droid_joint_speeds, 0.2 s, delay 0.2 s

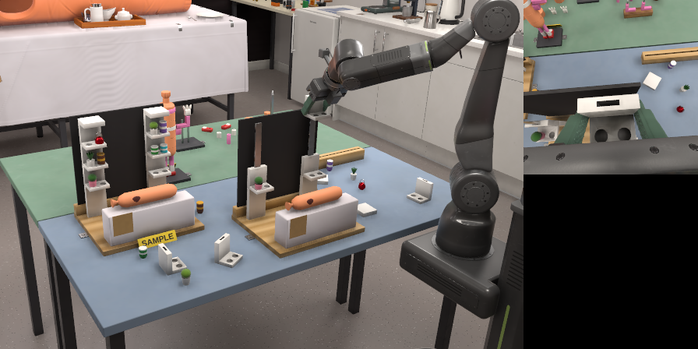R joints -43 10 100 -34 48 62, 491 205 1085, 60 -1 -80, -2 -100 0, 57. Torso joints 383. Base. Camera -827 1280 1607, 76 -52 -40, -55 -83 3

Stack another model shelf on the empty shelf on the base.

[0.01, 0.07, 0.14, -0.11, -0.18, 0.15, 0.55, 0.000, 0.000, 0.000, 0.00]
